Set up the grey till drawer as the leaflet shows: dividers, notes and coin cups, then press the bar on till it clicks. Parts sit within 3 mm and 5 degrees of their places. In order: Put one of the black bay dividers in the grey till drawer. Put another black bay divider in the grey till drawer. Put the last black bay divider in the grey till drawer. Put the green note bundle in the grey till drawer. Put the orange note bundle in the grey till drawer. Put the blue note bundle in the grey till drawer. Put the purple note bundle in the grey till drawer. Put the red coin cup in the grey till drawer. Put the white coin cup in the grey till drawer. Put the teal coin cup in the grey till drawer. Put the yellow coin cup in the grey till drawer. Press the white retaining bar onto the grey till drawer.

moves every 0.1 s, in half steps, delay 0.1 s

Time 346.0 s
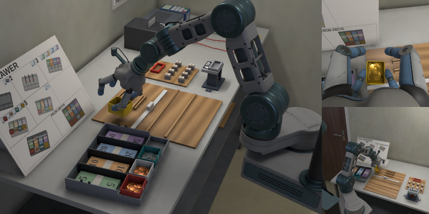C532 R469699586447580528583542537080t500453657i547500657m500552658r450500658e554607536

R528478469500464503500
R528486466501460504500
R528492466501460504500m500489497
R528496469500460503500
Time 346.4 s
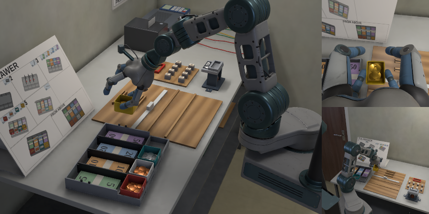C532 R474696579440579513569543558083t500450657i550500657m500552658r450500658e562603536

R528498469500460503500m500488497r510500497
R528498469500460503500
R528498466500460503500m500488498e509502510
R528500466500460503500m500488498
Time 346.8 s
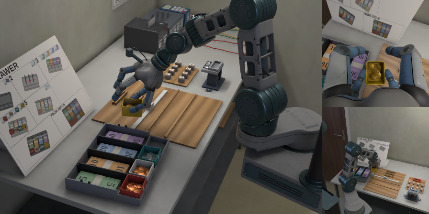C532 R480695572437577496549544575082t500450657i550500657m500551657r449500657e565603539

R528498466500460503500
R527498470500462503500r511500498
R528500469500462503500
R528500466500460503500m500487498
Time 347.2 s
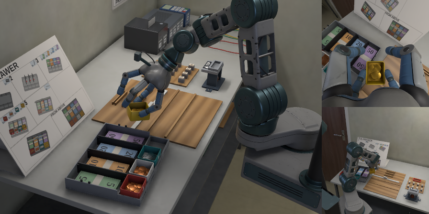C532 R486695564438576479525544586082t500450657i550500657m500551657r449500657e566603542

R528498469501460504500
R528498469500460503500
R527498467500462503500r511500499
R525498469500462503500m500487499
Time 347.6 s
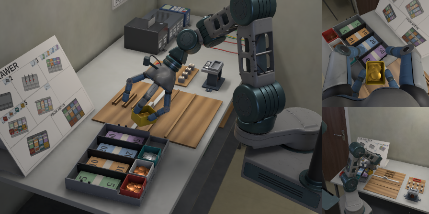C532 R492695557444574463498543590082t500450657i550500657m500551657r449500657e565603546

R527498467500460503500
R527498467500460503500
R527500467500462503500r513500498
R527500467500462503500m500488498
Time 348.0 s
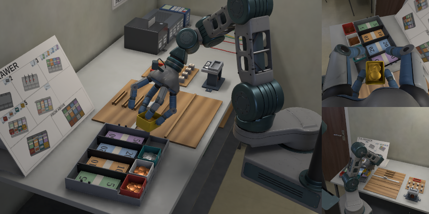C532 R497695549455573449472542586081t500450657i550500657m500550658r448500658e564604549

R527502467501460504500
R525506469503462503500r514500498
R522514471501466501500
R518522475501472501500m500488497
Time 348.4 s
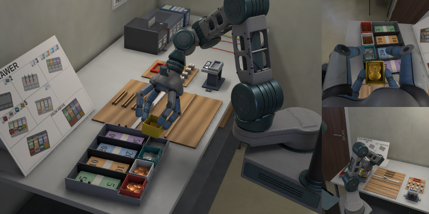C532 R503697542468573439448540575081t500450657i550500657m500550658r449500658e561605552

R512518486500484500500
R506508495500494500500r514500498
hold
Rr515500497
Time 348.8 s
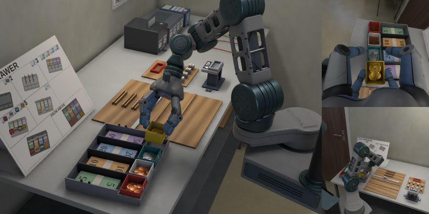C532 R504699540473573437442540571081t500450657i550500657m500550658r449500658e560606553

hold
R501506501
R503518503
R503524503497500500500
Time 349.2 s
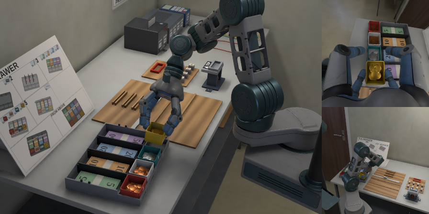C532 R505701540473573437443540571082t500450657i550500657m500551658r449500658e559607554

R501522501
R503516503
R506512500e500506497
R503510500502500496500r515500497
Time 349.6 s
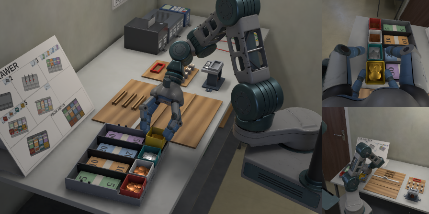C532 R505705540473572436443541571082t500450657i550500657m500551658r449500658e558608556

R497510500500500492500
R494508505499500490500m500487497
R495508510498500491500
R496508504503500492500
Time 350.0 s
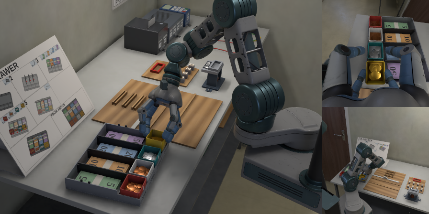C532 R504708541477572435445545570082t500450657i550500657m500551657r450500658e555610558

R494510500510500491500
R495514494516500491500
R495516491517500492500t500496500i504500500m500490498r511500497
R498512491512500495500t500489500i511500500m500499499r502500499
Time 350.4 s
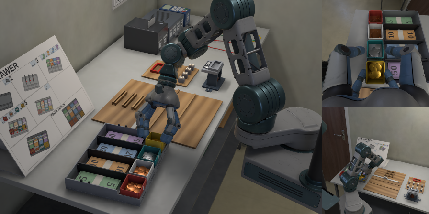C532 R504710540482579442448543574082t500449657i551500657m500550657r450500657e554609553

R497510494m500501500r500500499
Rm500503500r499500500
Rm500504501r497500500
Rm500505501r496500501
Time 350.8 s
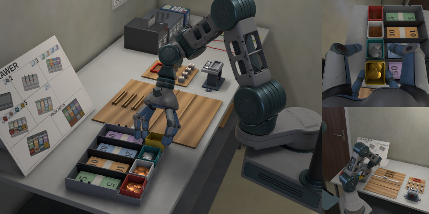C532 R503711539483581443448542575095t500439657i560500657m500554657r447500657e554609552

Rm500505501r495500501
Rm500505500r495500500
Rm500504500r495500500
Rr496500500
hold
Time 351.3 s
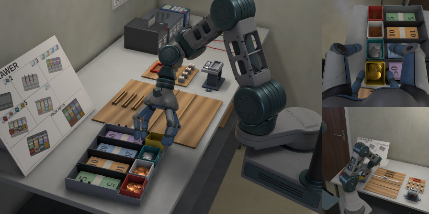C532 R503711539483580443448542575102t500439657i560500657m500560657r440500657e554609552

Rm500501500
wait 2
R501490501
R501482501501500501500t500506500i494500500m500494500r506500500
R501486501t500512500i488500500m500488500r512500500
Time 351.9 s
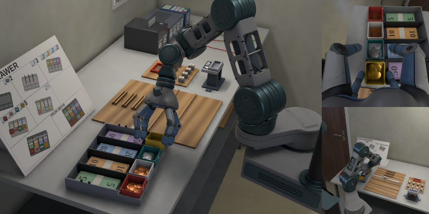C532 R503709540483581443448541575100t500440657i560500657m500560657r440500657e555609551

Rt500512500i488500500m500488500r512500500
Rt500507499i488500499m500488499r512500499
Rt500515497i475500494m500474494r526500494
Rt500524492i463500486m500459485r541500485
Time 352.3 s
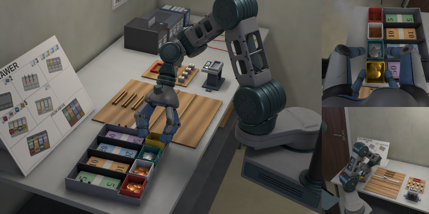C532 R503709540483581444448541575076t500455656i542500656m500550658r449500658e555608551

Rt500520494i470500488m500461486r540500486
Rt500488503i518500505m500498500r503500500
Rm500497500
Rr504500500
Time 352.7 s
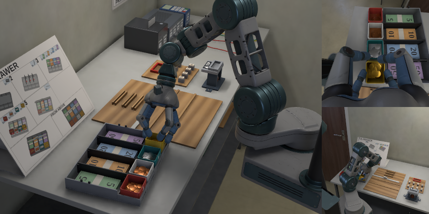C532 R503709539482581443448541575074t500458656i536500655m500551658r449500658e555608551

Rr506500500
Rt500496501i507500501m500497500r504500500
R497496497510500496500
R497492494520500492500m500496499
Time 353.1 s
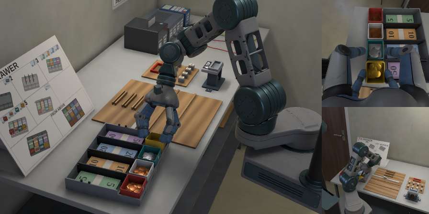C532 R503709540484582445449540576082t500450658i549500658m500552658r448500658e555608549

R496492490522500494500r505500499
R497498494516500496500m500495499r506500499
R499506499511500498500
R499512499507500499500
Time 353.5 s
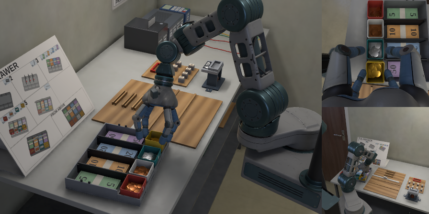C532 R503709539487589456450533580083t500450658i550500658m500552658r448500658e557606542

R499516496506500500500m500495499r507500498
R499518496504500499500t500494500i506500500m500501500r501500499
R499514496504500499500t500489500i511500500m500508500r494500499
Rm500509500r492500500
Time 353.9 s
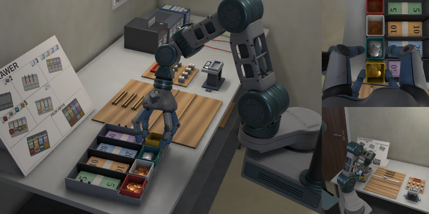C532 R503712538488590459450530581090t500444658i555500658m500553657r447500657e556606540

Rm500508500r492500500
hold
Rm500502500
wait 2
R503494506484500504500
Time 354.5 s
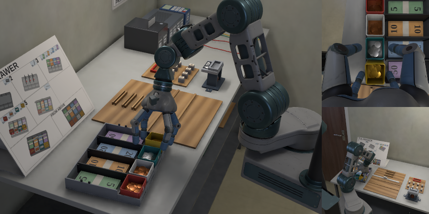C532 R503712538487590459450530581103t500439658i560500658m500561657r439500657e556606540

R502490511470500509500
R503488519463500510500
R504488516466500510500
R502492509478500506500
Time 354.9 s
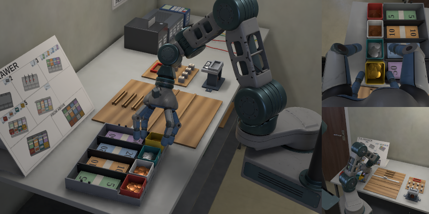C532 R503710540483580442448542574103t500439658i560500658m500561657r439500657e554609554

hold
R501498499497500500500
hold
R500500503t500512500i488500500m500488500r512500500
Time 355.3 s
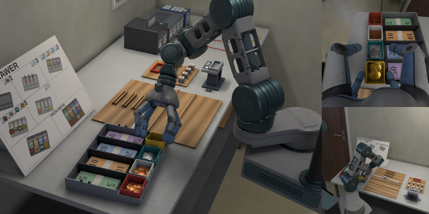C532 R503709540481575437447546571103t500439658i560500658m500561657r439500657e554610557

hold
Rt500511500i489500500m500489500r512500500
Rt500506498i489500498m500489498r512500498
Rt500515495i476500493m500474493r527500493
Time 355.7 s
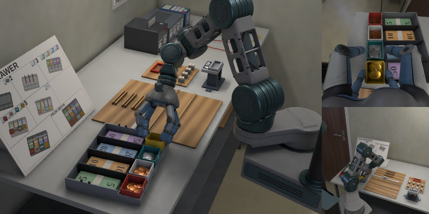C532 R503709540481575437448547571081t500451658i549500658m500552658r447500657e553610557

Rt500523492i464500486m500460486r541500486
Rt500496502i507500502m500497501r504500501
Rr504500501
Ri523500507
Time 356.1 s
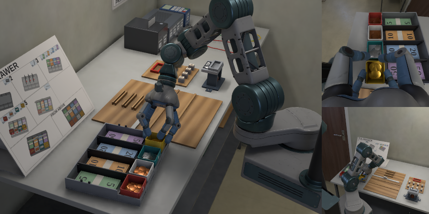C532 R503709540481575437448547571070t500462655i531500654m500550658r448500658e553610557

Rm500495500r507500500
Rm500494499r508500499
Rm500493499r509500499
Rr510500499
R499502499m500492498r510500498
Rr511500498
Rm500491498r512500498
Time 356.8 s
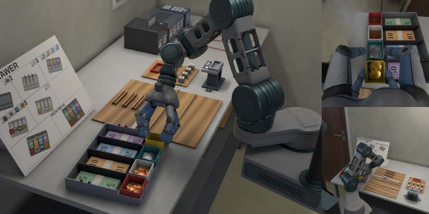C532 R503709540481575437448547571079t500453658i547500658m500550658r449500658e553610557

hold
Rm500490498r513500498
Rr514500498
R499496496507500499500m500489498r515500497
R497492494516500496500
R496490490521500494500m500488498r516500497
R496490490523500495500r517500497
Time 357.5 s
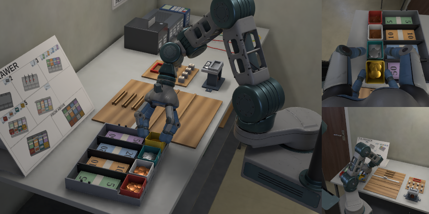C532 R503708539483580442449543574079t500453658i547500658m500550658r449500658e555608550

R497492494516500496500m500487498
Rr518500497
Rm500486497r518500496
Rm500485497r518500496
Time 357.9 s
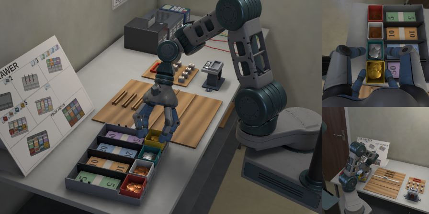C532 R503708538485585449450538578079t500453658i547500658m500551658r450500658e556606546

Rm500484497r519500496
hold
R501498504500500500500m500483497r520500496
R501500507497500500500m500483496r520500495
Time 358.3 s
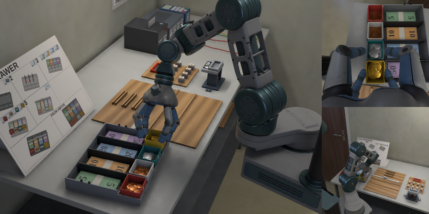C532 R503708538485585449450538578079t500453658i547500658m500551658r450500658e556606546

R501504504m500482496r521500495
R501510501
R500516500499500501500m500481496r522500495
R500518500497500500500
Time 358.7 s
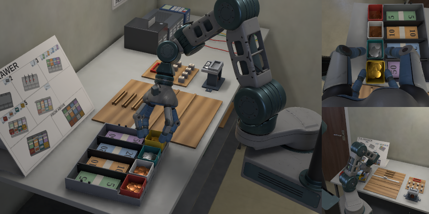C532 R503709539485584448449539577079t500453658i547500658m500550658r450500658e555607548

Rm500480495r523500494
R500502500
Rm500479495r524500494
hold
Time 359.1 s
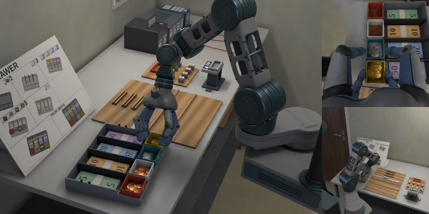C532 R503711539486584447449540576078t500453658i547500658m500550658r450500658e554608549

Rt500494500i507500500m500485496r518500495
Rt500486500i514500500m500493498r510500497
Rt500488500m500495498r508500497
Rm500497499r506500498
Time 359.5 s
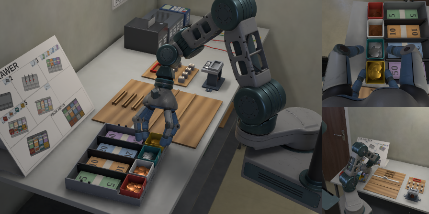C532 R503711539486584447449540576091t500441658i558500658m500551657r449500657e554608549

Rm500498499r504500499
Rm500500499r503500499
Rm500501499r501500499
R500498503500500500500m500503500r500500499
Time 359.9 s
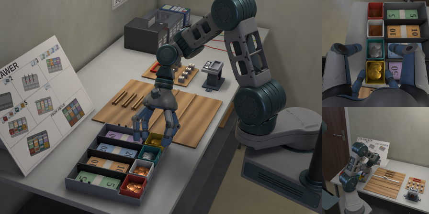C532 R503711539486583447449540576094t500440658i561500658m500553657r448500657e554608549

Rm500504500r498500500
Rm500505501r497500501
R500500500m500505501r496500501
Rm500505501r495500501
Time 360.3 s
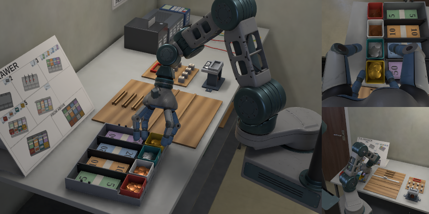C532 R503711539486583447449540577099t500440658i561500658m500558657r445500657e554608549

Rr495500500
Rr496500500
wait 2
R501476501r499500500
R501454504500502500500
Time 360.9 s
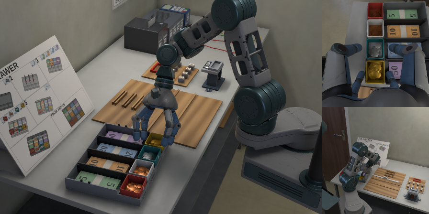C532 R503711539486583447449540576102t500440658i561500658m500561658r440500657e555608549

R499446520500514500500
R497454538499526501500t500506500i494500500m500494500r506500500
R496468549499532501500t500512500i488500500m500488500r512500500
R498484554499534501500t500512500i488500500r512500500
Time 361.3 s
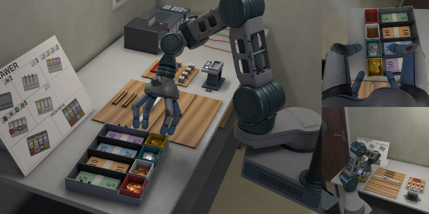C532 R503700545478583449459540582096t500443658i558500658m500558658r442500657e561604547

R496496555499536501500t500503499i495500499m500495499r505500499
R496500555499538501500t500513497i480500496m500480496r520500496
R496500552501538501500t500505499i493500499m500493499r507500499
R496502552501538501500t500516497i478500495m500478495r522500495
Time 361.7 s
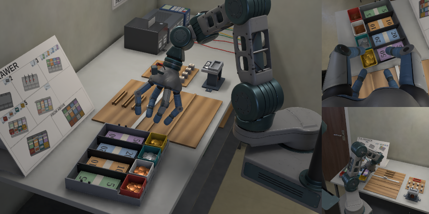C532 R502699556465583456483540590067t500456656i542500656m500542656r458500656e564603549

R495502554501536501500t500495502i507500502m500506502r493500502
R496502555500536500500i509500502
R496502552500536500500t500491502
R496502552501538501500e507504496
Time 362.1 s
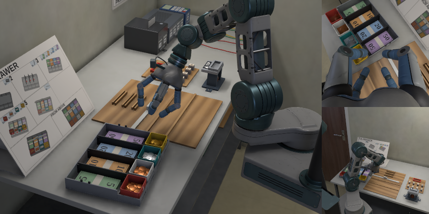C532 R501700568454583467507540591069t500455658i543500657m500543657r457500657e566603550

R495502554501538501500
R496502552500536503500
R496502555500536503500m500501500
R495502554501538501500
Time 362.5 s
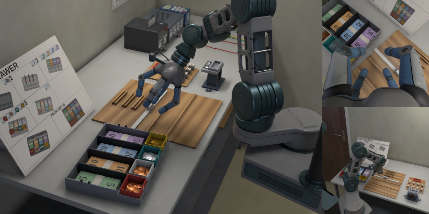C532 R500700580446582481531540586074t500453658i546500657m500546658r454500657e567603550

R495502551501538501500
R495502551501536501500
R495502554500538500500
R493502552500538500500
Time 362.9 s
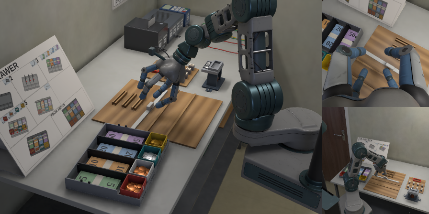C532 R499701592442582496553541575074t500453658i546500657m500546658r454500657e567603550

R495502551501536501500
R495502554501536501500
R493506552501538501500
R494510549501536501500
